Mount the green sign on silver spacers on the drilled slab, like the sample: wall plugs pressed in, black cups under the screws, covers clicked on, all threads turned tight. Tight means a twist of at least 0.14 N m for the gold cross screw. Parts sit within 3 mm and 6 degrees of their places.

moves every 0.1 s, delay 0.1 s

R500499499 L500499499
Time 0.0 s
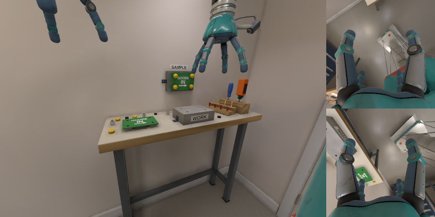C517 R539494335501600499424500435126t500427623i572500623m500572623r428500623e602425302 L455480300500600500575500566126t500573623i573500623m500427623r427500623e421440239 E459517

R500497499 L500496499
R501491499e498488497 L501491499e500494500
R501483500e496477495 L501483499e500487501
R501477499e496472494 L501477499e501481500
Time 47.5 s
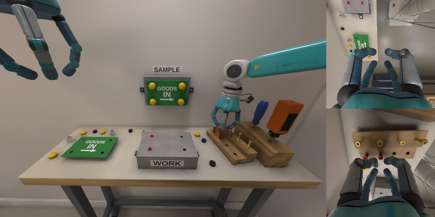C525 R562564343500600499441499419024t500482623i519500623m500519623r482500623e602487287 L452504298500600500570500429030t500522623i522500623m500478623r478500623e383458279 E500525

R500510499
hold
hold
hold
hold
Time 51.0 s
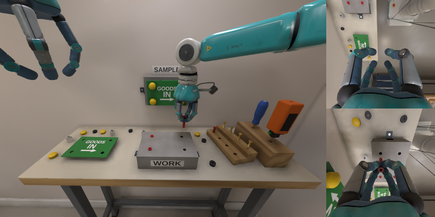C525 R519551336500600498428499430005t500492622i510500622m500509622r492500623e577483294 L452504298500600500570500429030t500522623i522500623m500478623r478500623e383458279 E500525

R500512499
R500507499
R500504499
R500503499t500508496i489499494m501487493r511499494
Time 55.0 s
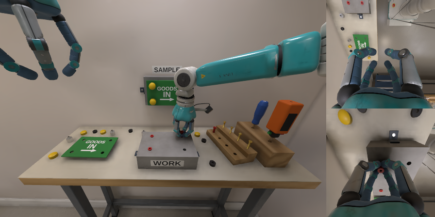C525 R518568336499600500428499431005t500491622i510500622m500509622r491500622e573493293 L452504298500600500570500429030t500522623i522500623m500478623r478500623e383458279 E500525

R501498499t500498500i502500500m500502500r498500500
R501498499t500497500i503500500m500503500r497500500
R500497499t500496500i504500500m500504500r496500500
R500495499t500493500i507500500m500507500r493500500
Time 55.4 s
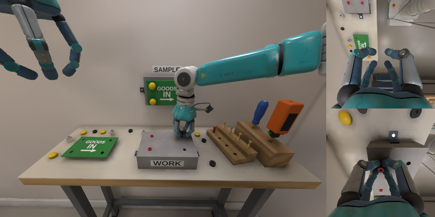C525 R519567336499600499428499431010t500489622i512500622m500512623r489500623e574492292 L452504298500600500570500429030t500522623i522500623m500478623r478500623e383458279 E500525

R500491499r493500500
R500488499i504500501
R499486498t500498501
R500486498t500503501i498500501m500497501r503500501
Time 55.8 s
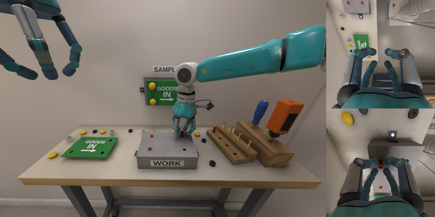C525 R519564336499600500428499431022t500482622i518500623m500518623r482500623e575491293 L452504298500600500570500429030t500522623i522500623m500478623r478500623e383458279 E500525

R500491499i496500500
R500496499t500505500i495500500m500496500r505500500
Rt500506500i495500500m500494500r506500500
Rt500506500i495500500m500494500r506500500
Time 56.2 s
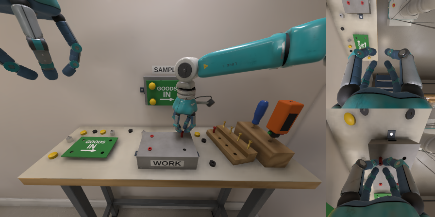C525 R519561335499600499428499431016t500486623i515500623m500515623r486500623e575489293 L452504298500600500570500429030t500522623i522500623m500478623r478500623e383458279 E500525

Rt500505500i495500500m500494500r506500500
R500500499t500506500i495500500m500494500r506500500
R500504499t500506500i495500500m500494500r506500500
R500508499i494500499m500494499r506500499
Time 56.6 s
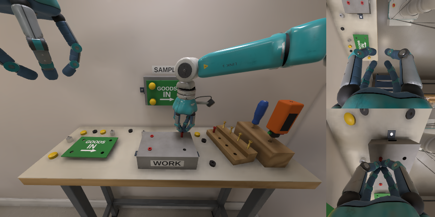C525 R519561335499600500428499431003t500493624i510500624m500509624r491500624e575489293 L452504298500600500570500429030t500522623i522500623m500478623r478500623e383458279 E500525

R500509499t500504499i493500499
R501511499t500505497i493500497m500493496r508500496
R501516499t500509495i489500493m500488493r513500492
R501520499t500512493i485500490m500484490r518500489
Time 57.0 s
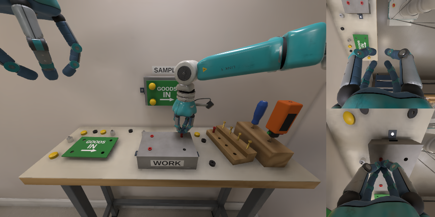C525 R518563336499600500428499431000t500494624i508500624m500507624r492500625e575490294 L452504298500600500570500429030t500522623i522500623m500478623r478500623e383458280 E500525

R501523499r517500490
R501526499
hold
R500513499
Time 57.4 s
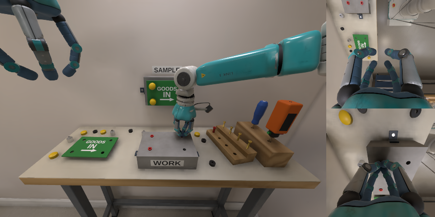C525 R518567336499600500428499431000t500494624i508500624m500507624r493500624e573492293 L452504298500600500570500429030t500522623i522500623m500478623r478500623e383458280 E500525

hold
hold
hold
R500512499
R500514499
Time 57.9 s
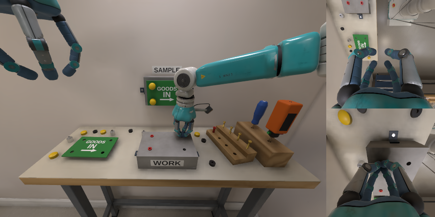C525 R518568336499600500428499431000t500494624i508500624m500507624r493500624e573493293 L452504298500600500570500429030t500522623i522500623m500478623r478500623e383458280 E500525

hold
hold
hold
R500506499 L498494503t500503500i503500500m500497500r497500500
R500498499 L496489504
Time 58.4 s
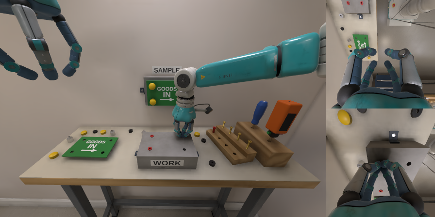C525 R518568336499600500428499431000t500494624i508500624m500507624r493500624e573493293 L452504298500600500570500429030t500522623i522500623m500478623r478500623e383458280 E500525

R501490500499499500500 L493492507t500502500i502500500m500498500r498500500
R504483501 L488499509
R509479503500498500500t500510495i488500493m500487493r514500492 L481510513
R515482505500497500500t500510494m500487492 L476520518
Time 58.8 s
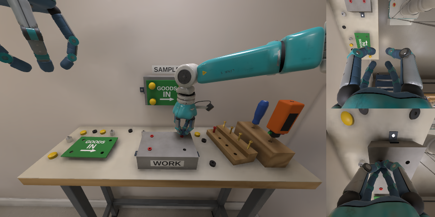C525 R519564336499600499428499430000t500495624i507500623m500506623r493500624e575491293 L449501300500600500570500429035t500524623i524500623m500476623r476500623e381457277 E500525

R525486510500497500500t500504496i493500495m500493495r509500494 L472528523
R534490514500497500500t500494498i503500498m500504498r497500497 L471532524
R541493517500496499500t500488499i510500500m500512500r489500499 L470534524
R545495519500496499500t500488501i511500501r489500500 L470534524
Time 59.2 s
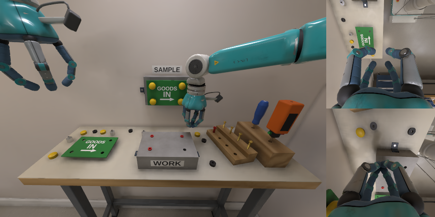C525 R530559340499600499432499427001t500493623i508500623m500507623r492500623e582487293 L437513310500600500570500429035t500524623i524500623m500476623r476500623e375463273 E500525

R546497520500495500500t500492501m500509501 L469533524
R544499519500495500500 L469533524
R538502516500496499500 L470533524
R530505512500497499500 L470533524
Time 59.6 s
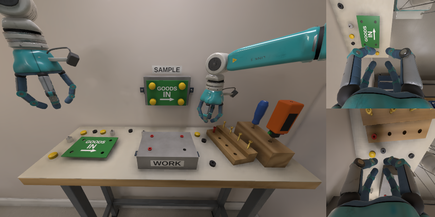C525 R549558349499600499437499422023t500482623i518500623m500518623r482500623e589486291 L424529321500600499570500429035t500524623i524500623m500476623r476500623e372471271 E500525

R520509508500498499500 L470533524
R513513505500498500500 L470533524
R507517502 L469533524
R502517500 L470533524
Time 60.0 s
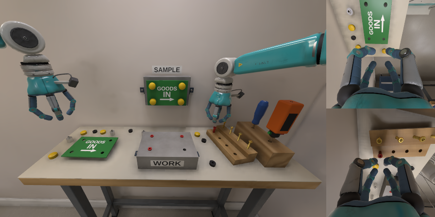C525 R560563353500600498440499420024t500482623i519500624m500518623r481500623e589489291 L411544332500600499570499429035t500524623i524500623m500476623r476500623e373478272 E500525

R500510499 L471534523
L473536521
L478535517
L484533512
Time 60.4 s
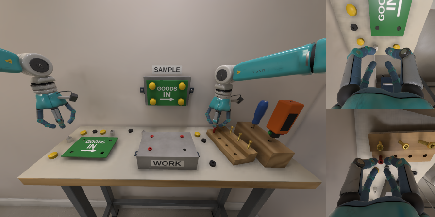C525 R560568353500600498441499420024t500482623i519500624m500518623r481500623e587492291 L398560343500600499570499428035t500524623i524500623m500476623r476500623e379487276 E500525

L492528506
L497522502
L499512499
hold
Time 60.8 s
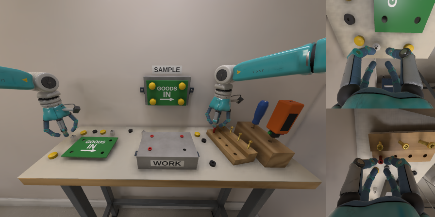C525 R560568353500600498441499420024t500482623i519500624m500518623r481500623e587491290 L394572346500600499570499428035t500524623i524500623m500476623r476500623e385495279 E500525

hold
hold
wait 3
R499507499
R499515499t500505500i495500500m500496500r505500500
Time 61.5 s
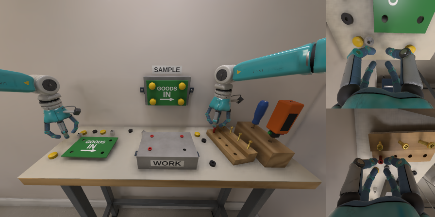C525 R560568353500600498440499420024t500482623i519500624m500518623r481500623e587491291 L393574346500600500570500428035t500524623i524500623m500476623r476500623e385495279 E500525

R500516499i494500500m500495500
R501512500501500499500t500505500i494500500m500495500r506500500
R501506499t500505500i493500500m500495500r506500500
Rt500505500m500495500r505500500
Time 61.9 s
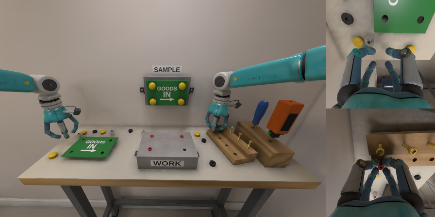C525 R560574353501600498441499420015t500486623i514500624m500515623r486500624e584495290 L393574346500600500570500428035t500524623i524500623m500476623r476500623e385495278 E500525

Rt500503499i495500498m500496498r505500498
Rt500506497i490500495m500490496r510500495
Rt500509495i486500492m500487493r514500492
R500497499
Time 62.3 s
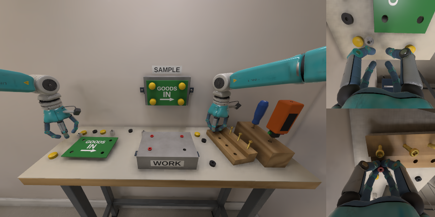C525 R560575353501600499441500420008t500490623i510500624m500511623r490500623e584496290 L393574346500600500570500428035t500524623i524500623m500476623r476500623e385495279 E500525

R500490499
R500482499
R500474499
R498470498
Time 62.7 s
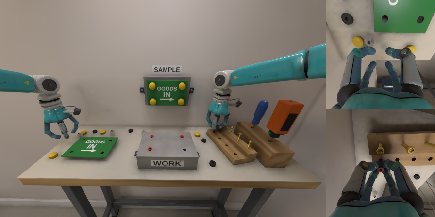C525 R560571354501600499441500420005t500492622i509500623m500510622r491500623e586493290 L393574346500600500570500428035t500524623i524500623m500476623r476500623e385495278 E500525

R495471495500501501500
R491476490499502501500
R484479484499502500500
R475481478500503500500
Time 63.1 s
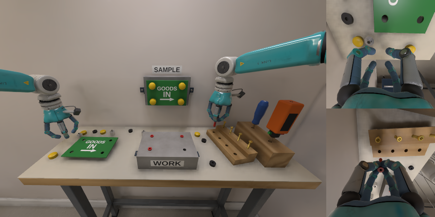C525 R558560352500600499439499420005t500492622i509500623m500510622r491500623e591487291 L393574346500600500570500428035t500524623i524500623m500476623r476500623e385495279 E500525

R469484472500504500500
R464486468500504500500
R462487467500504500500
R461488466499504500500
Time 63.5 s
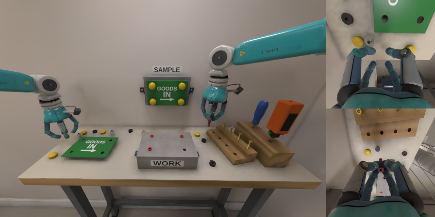C525 R545553341501600499435500424005t500492622i509500623m500510622r491500623e594483290 L393574346500600500570500428035t500524623i524500623m500476623r476500623e385495279 E500525

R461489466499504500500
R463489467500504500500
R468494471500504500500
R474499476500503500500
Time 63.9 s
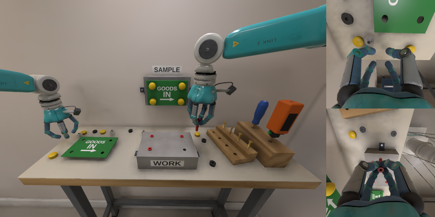C525 R528548327501600499431500428005t500492622i509500623m500510622r491500623e590481292 L393574346500600500570500428035t500524623i524500623m500476623r476500623e385495279 E500525

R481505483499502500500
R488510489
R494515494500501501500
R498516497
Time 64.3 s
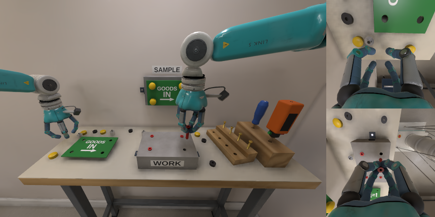C525 R519550319501600498428499430005t500492622i509500623m500510622r491500623e585483293 L393574346500600500570500428035t500524623i524500623m500476623r476500623e386495279 E500525

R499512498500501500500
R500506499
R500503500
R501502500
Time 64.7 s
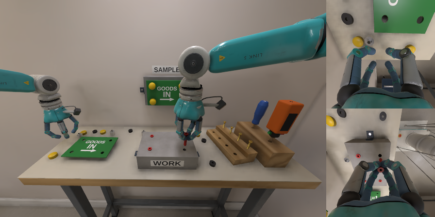C525 R518556318501600498428499431005t500492622i509500623m500510622r491500623e584486293 L393574346500600500570500428035t500524623i524500623m500476623r476500623e385495279 E500525

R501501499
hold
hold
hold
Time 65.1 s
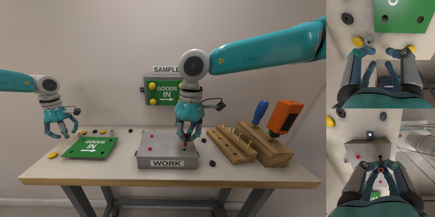C525 R519557318501600498428499431005t500492622i509500623m500510622r491500623e584486292 L393574346500600500570500428035t500524623i524500623m500476623r476500623e385495279 E500525

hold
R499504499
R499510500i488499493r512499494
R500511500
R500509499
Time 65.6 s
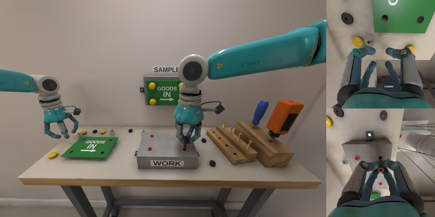C525 R518560319501600498427499431005t500492622i509500623m500510622r491500623e583488292 L393574346500600500570500428035t500524623i524500623m500476623r476500623e385495279 E500525

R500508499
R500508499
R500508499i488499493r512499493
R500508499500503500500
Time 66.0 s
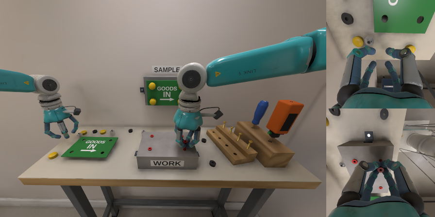C525 R518564319501600498428499431005t500492622i509500623m500510622r491500623e583490292 L393574346500600500570500428035t500524623i524500623m500476623r476500623e385495279 E500525

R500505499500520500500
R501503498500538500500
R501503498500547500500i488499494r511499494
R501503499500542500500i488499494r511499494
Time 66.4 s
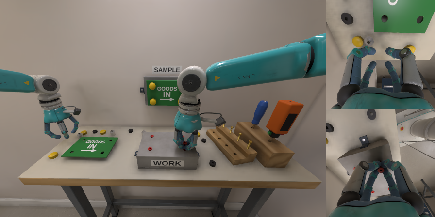C525 R518566319500600499407499463005t500492622i509500623m500509622r491500623e583492291 L393574346500600500570500428035t500524623i524500623m500476623r476500623e385495279 E500525

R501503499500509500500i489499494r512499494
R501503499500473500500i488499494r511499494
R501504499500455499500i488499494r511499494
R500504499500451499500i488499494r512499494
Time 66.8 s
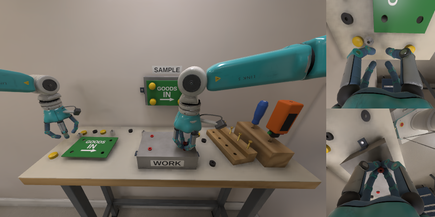C525 R518566319500600499408499460004t500492622i509500623m500509622r491500623e583493291 L393574346500600500570500428035t500524623i524500623m500476623r476500623e385495279 E500525

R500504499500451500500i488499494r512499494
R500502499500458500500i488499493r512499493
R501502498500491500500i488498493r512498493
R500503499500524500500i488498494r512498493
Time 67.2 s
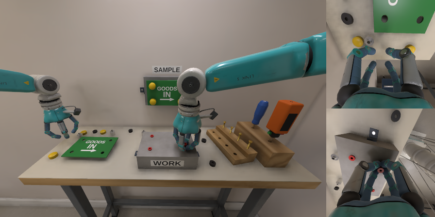C525 R518567319501600499448500415005t500492622i509500623m500510622r491500623e582492292 L393574346500600500570500428035t500524623i524500623m500476623r476500623e385495279 E500525

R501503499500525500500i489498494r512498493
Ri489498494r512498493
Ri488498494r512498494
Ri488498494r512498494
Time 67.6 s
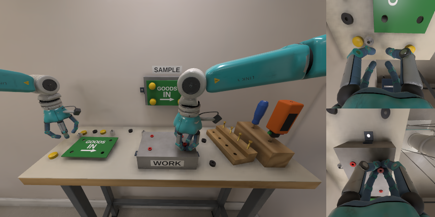C525 R518567319500600499428500431005t500492622i509500623m500510622r491500623e582493291 L393574346500600500570500428035t500524623i524500623m500476623r476500623e385495279 E500525

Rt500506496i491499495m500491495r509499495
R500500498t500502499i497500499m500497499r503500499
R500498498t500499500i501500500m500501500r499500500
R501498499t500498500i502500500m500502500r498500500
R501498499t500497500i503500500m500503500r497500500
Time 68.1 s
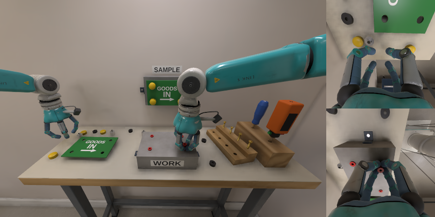C525 R518567319500600499428500431007t500490623i510500623m500511623r490500623e582493291 L393574346500600500570500428035t500524623i524500623m500476623r476500623e385495279 E500525

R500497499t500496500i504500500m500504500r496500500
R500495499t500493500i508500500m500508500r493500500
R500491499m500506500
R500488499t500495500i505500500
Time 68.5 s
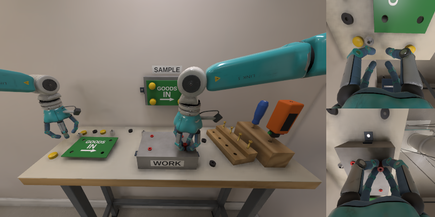C525 R518566319500600499428499431015t500486623i514500623m500515623r486500623e582492291 L393574346500600500570500428035t500524623i524500623m500476623r476500623e385495279 E500525

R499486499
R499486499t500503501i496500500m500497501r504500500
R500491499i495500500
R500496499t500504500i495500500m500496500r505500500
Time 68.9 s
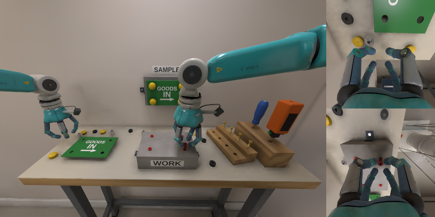C525 R518561319500600499428500431023t500482623i518500623m500518623r482500623e583489292 L393574346500600500570500428035t500524623i524500623m500476623r476500623e385495279 E500525

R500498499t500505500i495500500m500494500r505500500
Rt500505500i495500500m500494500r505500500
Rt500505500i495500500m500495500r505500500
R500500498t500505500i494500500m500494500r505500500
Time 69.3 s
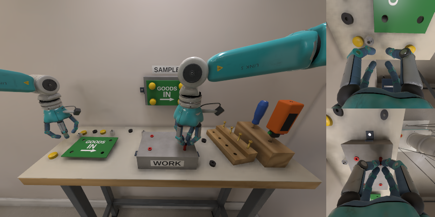C525 R518561319500600499428500431010t500489623i511500624m500512624r489500623e583489292 L393574346500600500570500428035t500524623i524500623m500476623r476500623e385495279 E500525

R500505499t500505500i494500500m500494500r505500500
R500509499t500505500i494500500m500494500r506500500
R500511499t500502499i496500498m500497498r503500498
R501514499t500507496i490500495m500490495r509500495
